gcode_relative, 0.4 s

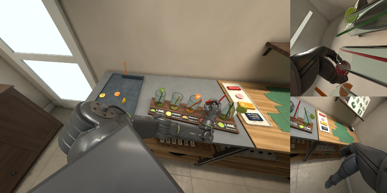R 388 -391 1209, 0 0 -100, 100 0 0, 81, tips 13 -10 103, 18 89 104, 3 90 105, -11 90 102, -24 88 86. L 656 79 1001, 67 74 2, -46 44 -77, 43, tips 12 -10 104, 20 -65 106, 5 -65 106, -8 -34 53, -18 -33 48. Base. Head 50 48. Camera 104 58 1487, 43 51 -74, 76 -64 0

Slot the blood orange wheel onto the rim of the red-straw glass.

T2 G91 G1 X0.3 Y0.7 Z-1.0 A0.0 B0.0 C0.0 S49.1
T2 M100 (thumb) -0.2 5.5 0.1
T2 M100 (index) 0.2 -5.0 0.1
T2 M100 (middle) 0.0 -5.7 0.5
